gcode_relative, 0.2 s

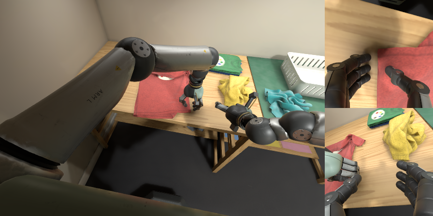R 553 -204 116, 81 11 -58, -5 -97 -25, 68, tips 0 -44 144, 23 43 147, 0 42 146, -23 42 146. L 620 -52 17, 0 1 -100, -11 99 1, 27, tips 0 21 143, 23 -24 146, 0 -24 146, -23 -23 145. Base. Head 10 52. Camera 129 10 600, 60 11 -79, 17 -99 0

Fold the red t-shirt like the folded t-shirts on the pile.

T1 G91 G1 X0.0 Y0.0 Z0.0 A0.0 B0.0 C0.0 S68.1
T2 G91 G1 X-0.3 Y2.5 Z0.0 A0.0 B0.0 C0.0 S18.8
T2 M100 (thumb) 0.0 -2.2 -1.1
T2 M100 (index) 0.0 3.6 0.2
T2 M100 (middle) 0.0 2.6 0.0
T2 M100 (ring) 0.0 3.2 -0.2
